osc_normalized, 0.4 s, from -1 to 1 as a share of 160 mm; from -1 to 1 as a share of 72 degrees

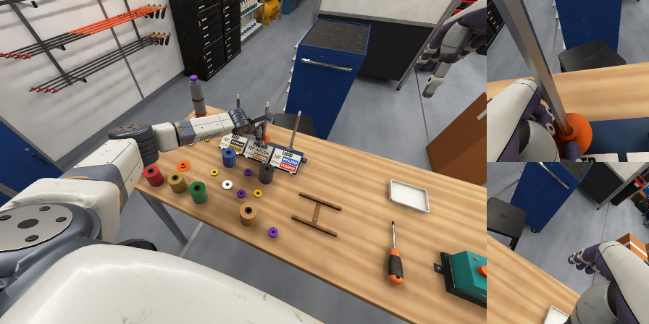R 610 -134 455, 0 0 -100, 100 0 0, 96, tips 15 -12 123, 21 106 124, 4 106 125, -13 107 122, -28 104 102. L 712 213 50, 13 -40 -91, -95 -31 0, 16, tips 17 -24 107, 18 -67 108, 7 -45 65, -10 -43 58, -21 -42 52. Base. Head 25 51. Camera 119 33 645, 57 27 -78, 43 -90 0

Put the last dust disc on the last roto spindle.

[0.000, 0.000, 0.000, 0.000, 0.000, 0.000, -1.00, 0.000, 0.000, 0.000, 0.000, 0.000, 0.000, 0.000, 0.000, 0.000, 0.000, 0.000, 0.000, 0.000, 0.000, 0.000, -0.001, 0.003, 0.003, 0.000, 0.000, 0.000, 0.54, 0.000, 0.000, 0.000, -0.003, -0.015, -0.004, 0.000, 0.004, 0.043, 0.001, 0.004, 0.031, 0.005, 0.009, 0.025, 0.000, 0.000, 0.000, 0.000, 0.000]
